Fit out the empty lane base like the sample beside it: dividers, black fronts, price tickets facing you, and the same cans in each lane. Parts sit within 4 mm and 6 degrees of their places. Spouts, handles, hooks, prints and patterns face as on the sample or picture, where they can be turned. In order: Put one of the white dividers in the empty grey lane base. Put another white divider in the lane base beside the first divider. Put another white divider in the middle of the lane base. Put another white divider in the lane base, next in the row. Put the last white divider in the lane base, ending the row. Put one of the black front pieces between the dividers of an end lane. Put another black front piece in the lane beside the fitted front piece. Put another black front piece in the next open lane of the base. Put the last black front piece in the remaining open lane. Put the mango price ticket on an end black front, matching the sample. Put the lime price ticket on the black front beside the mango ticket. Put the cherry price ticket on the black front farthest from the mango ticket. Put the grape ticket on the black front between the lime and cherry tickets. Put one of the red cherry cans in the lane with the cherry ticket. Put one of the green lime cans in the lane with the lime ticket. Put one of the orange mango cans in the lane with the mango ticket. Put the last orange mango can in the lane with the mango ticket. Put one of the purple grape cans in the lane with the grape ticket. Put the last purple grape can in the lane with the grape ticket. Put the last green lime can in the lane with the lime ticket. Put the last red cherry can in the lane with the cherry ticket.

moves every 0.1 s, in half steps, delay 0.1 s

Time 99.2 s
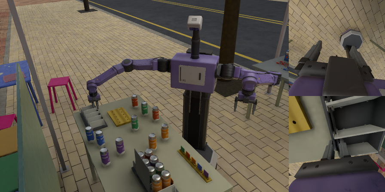C530 R385753654500600500410500456021e456676693 L644709552500600500409500540094e707678603

R502386499
R503384501
R501404502
R500432500
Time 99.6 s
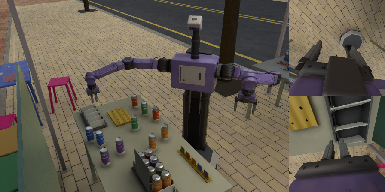C530 R385735654499600499410499456021e457674698 L644709552500600500409500540094e707678603

R500464500
R500484500
hold
hold
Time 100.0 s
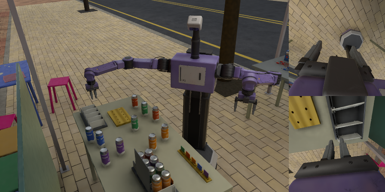C530 R385728654500600499410499456021e457673698 L644709552500600500409500540094e707678603

hold
B500500501
B502500506
B506500518
B512500533
